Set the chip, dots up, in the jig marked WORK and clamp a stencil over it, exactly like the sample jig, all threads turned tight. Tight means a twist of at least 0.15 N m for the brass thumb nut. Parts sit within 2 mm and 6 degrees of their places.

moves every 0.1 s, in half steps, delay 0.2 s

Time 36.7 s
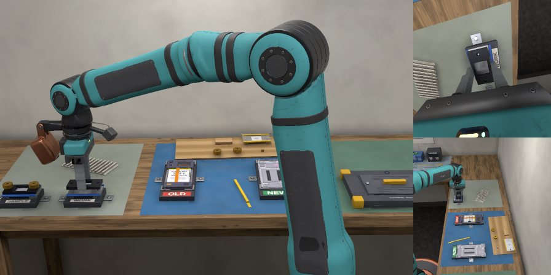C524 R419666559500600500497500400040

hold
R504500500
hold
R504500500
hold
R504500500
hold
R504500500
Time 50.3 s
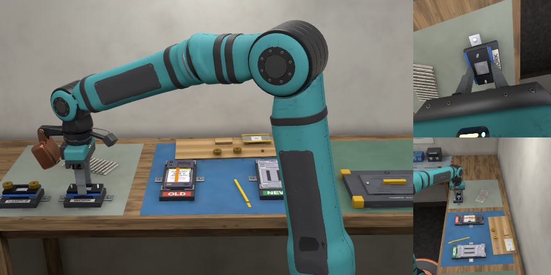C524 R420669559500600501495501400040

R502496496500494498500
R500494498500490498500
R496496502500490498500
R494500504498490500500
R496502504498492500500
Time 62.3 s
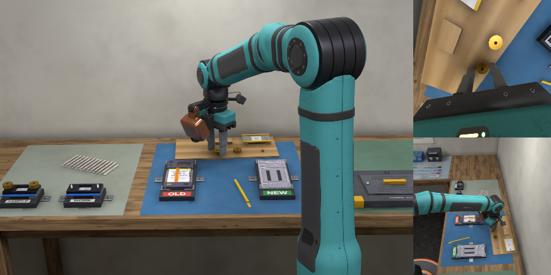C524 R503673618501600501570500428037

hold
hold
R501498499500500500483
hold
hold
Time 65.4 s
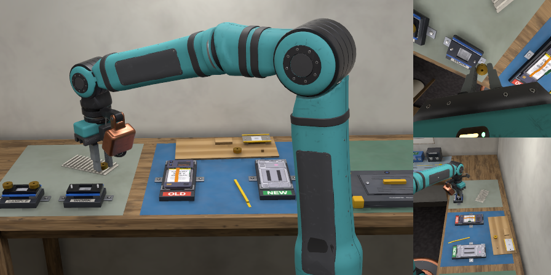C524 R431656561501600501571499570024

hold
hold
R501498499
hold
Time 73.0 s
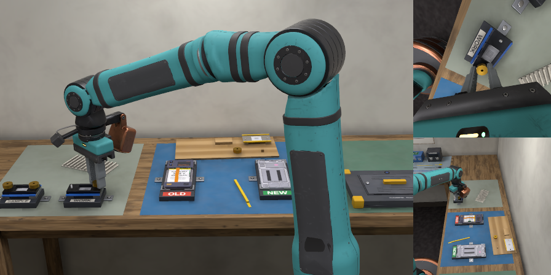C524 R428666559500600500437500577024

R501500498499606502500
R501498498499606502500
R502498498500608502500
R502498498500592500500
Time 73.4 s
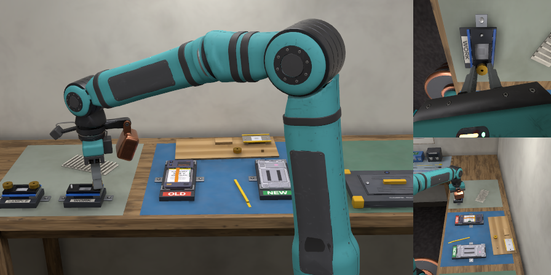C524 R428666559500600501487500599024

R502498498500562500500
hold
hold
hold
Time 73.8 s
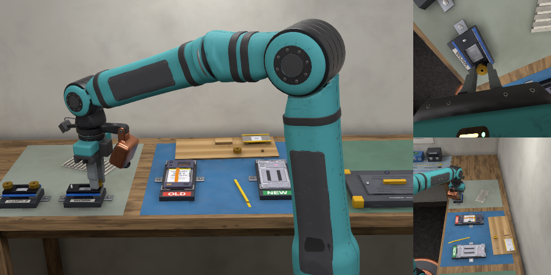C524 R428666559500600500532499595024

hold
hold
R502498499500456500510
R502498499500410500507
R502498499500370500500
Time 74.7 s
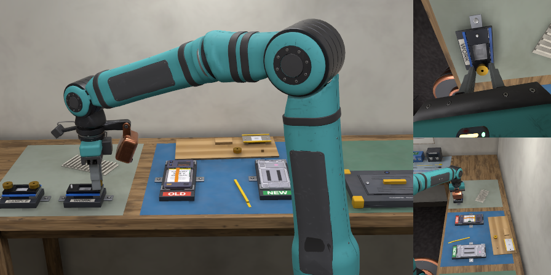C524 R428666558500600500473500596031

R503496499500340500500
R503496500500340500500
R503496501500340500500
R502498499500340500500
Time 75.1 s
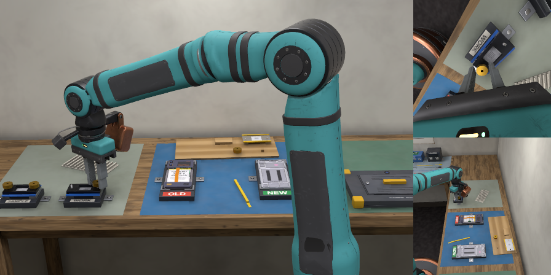C524 R428666558500600500411500545031

R502498500500340500500
R502498498500340500500
R502496499500340500500
R503496499500340500500
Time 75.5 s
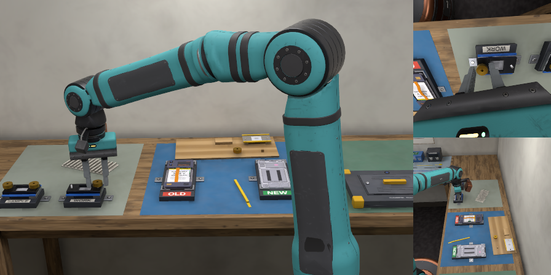C524 R428666559500600500407500464031

R503496500500340500500
R503498500499340498500
R502498499499340498500
R502498499499340498500
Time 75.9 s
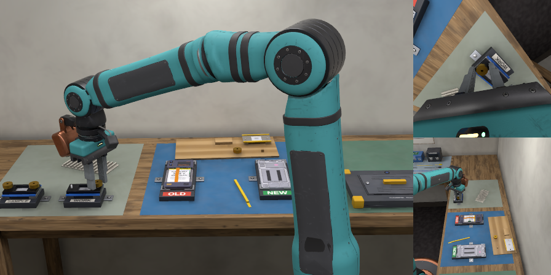C524 R428666559500600501464501407031

R502498500498340500500
R502496500498340500500
R503496499498340499500
R503496499500340500500
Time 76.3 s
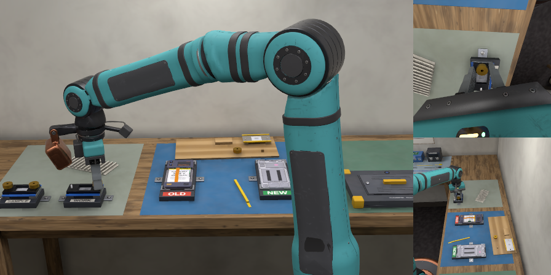C524 R428666559500600501544500410031

R503498500500340500500
R503498501500340500500
R502498499499340498500
R502498500500340498500
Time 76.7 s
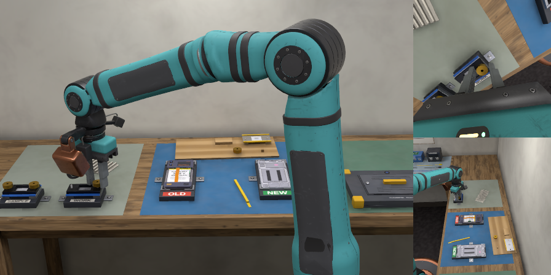C524 R428666559500600501593500463031

R502498498500346498500
R502498499500382500500
R503496499500426500500
hold
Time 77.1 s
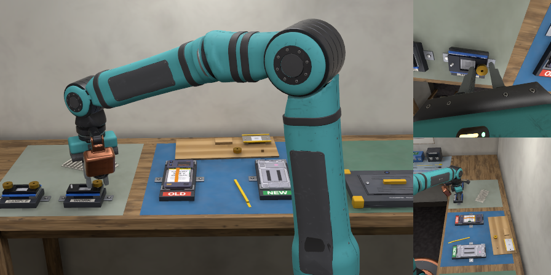C524 R428666559500600501590499543031

hold
hold
hold
R501498499500548500489
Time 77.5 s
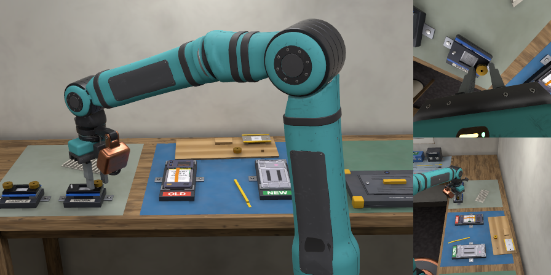C524 R428666559500600501572499570031

R501498499500594500500
R503498500500634500500
R503498500500652500500
R503498499500658500495
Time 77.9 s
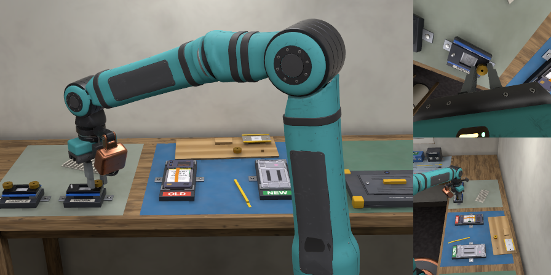C524 R428666559500600501587499550024

R502498499502660500500
R502498500502660502500
R502498500500660502500
R502498499501660502500
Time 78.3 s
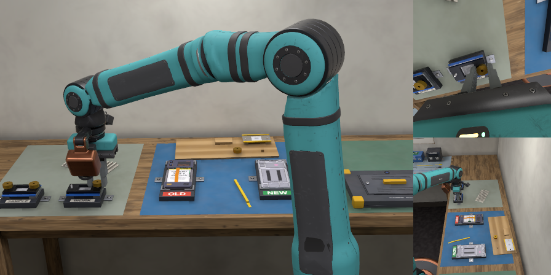C524 R428666559501600500596499471024

R503498501501660502500
R503498500501660501500
R503498499502660501500
R503498499502660501500
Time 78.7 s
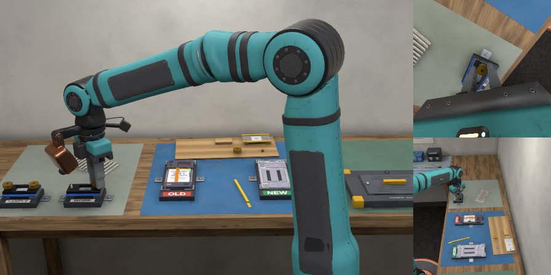C524 R428666559501600500543500410024

R502498500502660500500
R502498500502662500500
R502498499502662499500
R502498499503662501500
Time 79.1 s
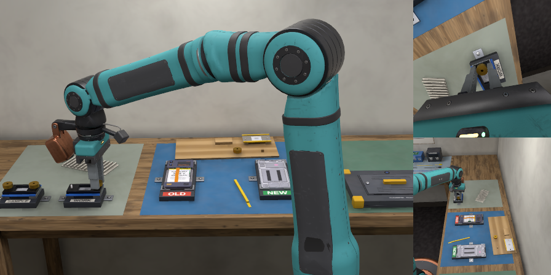C524 R428666559500600500472500404024

R503498500503660500500
R503498500502660501500
R503496499500660500500
R502496499500660500500
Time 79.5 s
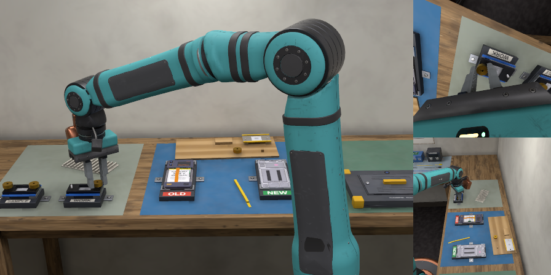C524 R428666559500600500406500466024

R502496500500660500500
R502496500500660500500
R502496499500660500500
R502496499500660500500
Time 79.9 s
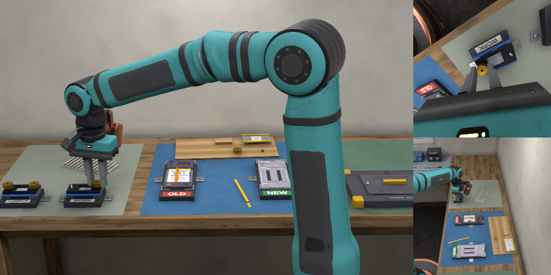C524 R428666559500600500407500537024

R503496500500660500500
R503496499500660500500
R503496499500654500500
R502496500500614500500
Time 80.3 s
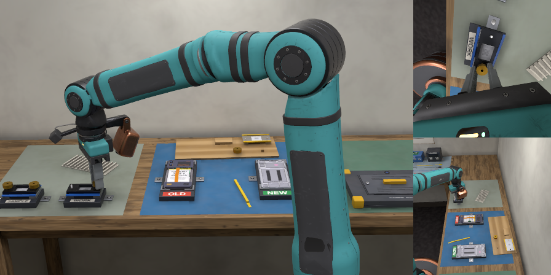C524 R428666559500600500475500597024

R502496500500570500500
hold
hold
hold
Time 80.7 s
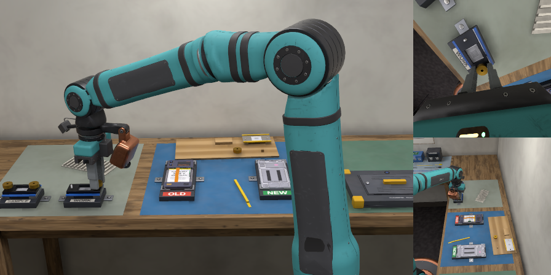C524 R428666559500600500533500595024

hold
R502496499500454500510
R502496499500410500507
R502496499500368500500
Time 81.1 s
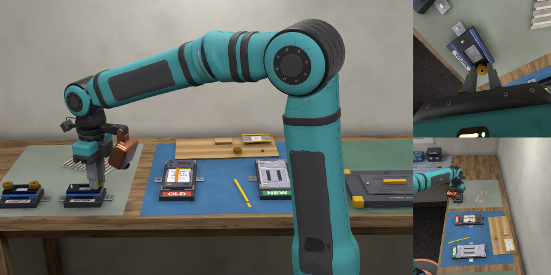C524 R428666559500600500535500594024

R502498500500352500500
R502498500500346500500
R502498498500346500500
R503498499500344500500
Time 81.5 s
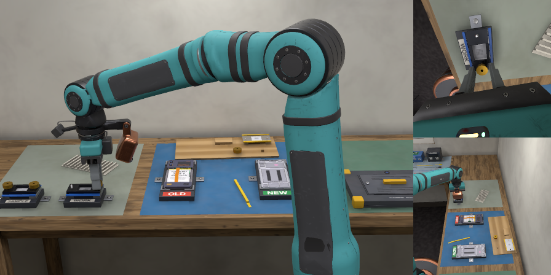C524 R428666559500600500483500599031

R504498498500344500500
R503498500500344500500
R502496499500344500500
R502496499500344500500
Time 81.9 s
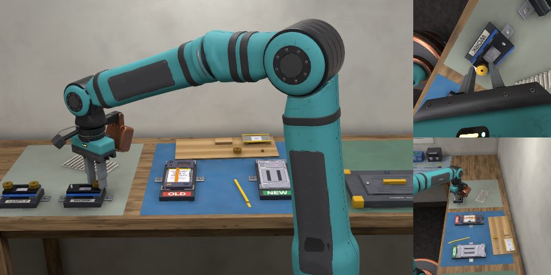C524 R428666559500600500417500556031

R502496500500344500500
R504498500500344502500
R502498498500344502500
R503498499499344502500
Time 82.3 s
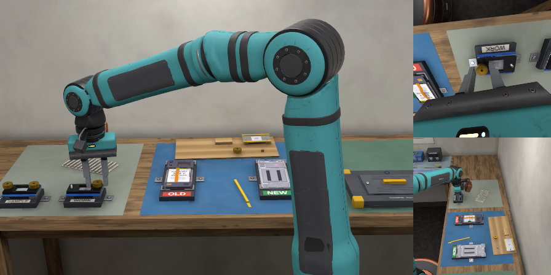C524 R428666559501600500405501469031

R503496500500344500500
R503496500499344499500
R502496499499344498500
R502498499500344500500
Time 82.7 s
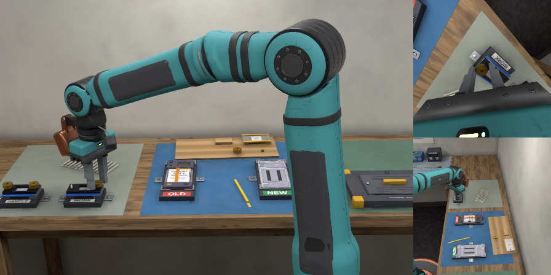C524 R428666559500600500458500409031

R502498500500344500500
R504498500500344500500
R502498499500344500500
R503498499498344499500
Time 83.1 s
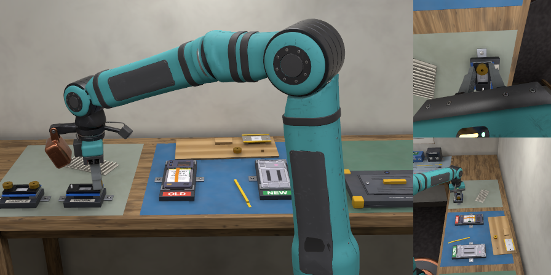C524 R428666559500600500527500404031

R501496498498344499500
R502496499499344498500
R502496499500344500500
R502498499500344500500
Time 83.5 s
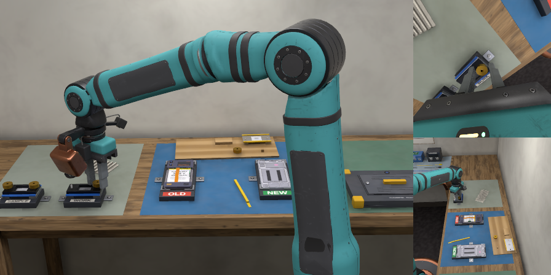C524 R428666559500600500593500462031

R502498500500344500500
R502498500500364500500
R503498499500408500500
R503496499500450500500
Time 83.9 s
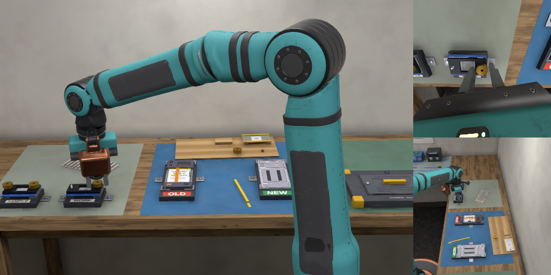C524 R428666559500600500591500541031

hold
hold
hold
hold
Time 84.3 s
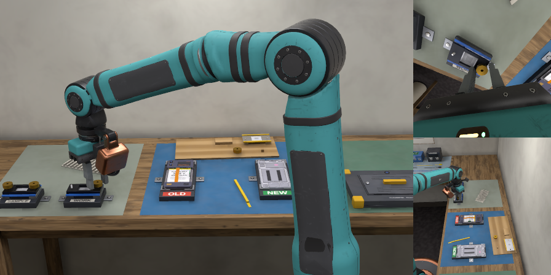C524 R428666559500600500574500567031

R503498500500546500489
R503498500500590500500
R503498500500632500500
R503498499500648500500
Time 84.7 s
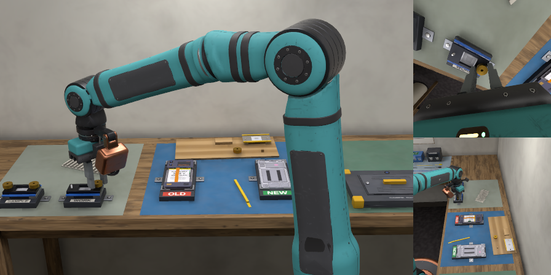C524 R428666559500600500579500561024

R503498499500654500500
R502498498500656500495
R502498500500656500500
R502498500500656500500
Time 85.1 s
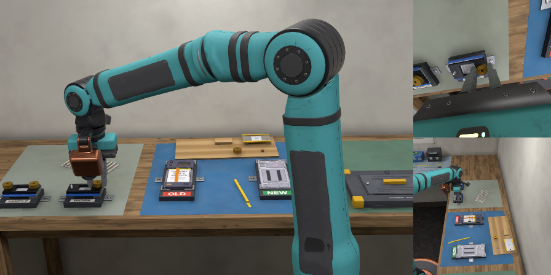C524 R428666559500600500598500481024

R502498499500656500500
R503498501500656500500
R503498500501656501500
R503498499502656501500
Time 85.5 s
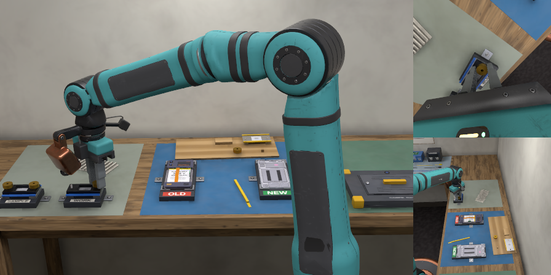C524 R428666559500600500553500415024

R503498499502656501500
R502498498502656500500
R502498500502656500500
R502498500502656500500
